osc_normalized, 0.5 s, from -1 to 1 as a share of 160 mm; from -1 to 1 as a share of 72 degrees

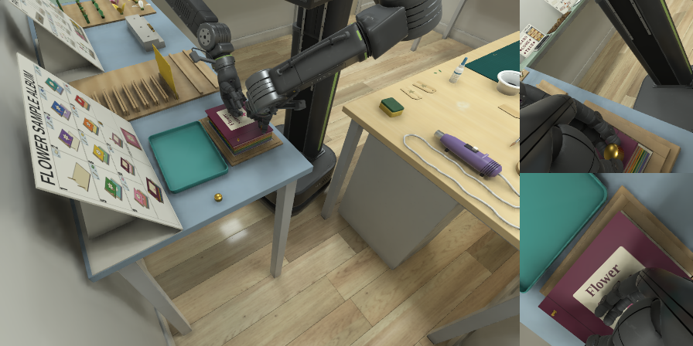R 448 166 885, 22 95 -22, -5 -21 -98, 18, tips 13 24 105, 20 55 105, 5 55 105, -8 34 56, -18 33 50. L 425 244 859, 0 0 -100, 58 82 1, 9, tips 11 -28 104, 21 -50 105, 5 -49 105, -8 -34 50, -18 -33 46. Base. Camera 836 664 1368, -44 -46 -77, -73 68 1

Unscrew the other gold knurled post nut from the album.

[-0.002, 0.002, 0.001, 0.000, 0.000, 0.000, 0.44, 0.000, 0.000, 0.000, 0.000, 0.000, 0.000, -0.005, -0.002, -0.006, 0.000, 0.000, 0.000, 0.000, 0.000, 0.000, -0.009, 0.004, -0.005, 0.009, -0.002, 0.710, 1.00, 0.008, -0.019, -0.008, -0.004, 0.006, -0.001, 0.002, 0.006, -0.003, -0.006, -0.005, -0.011, -0.002, -0.007, -0.014, 0.000, 0.000, 0.000]
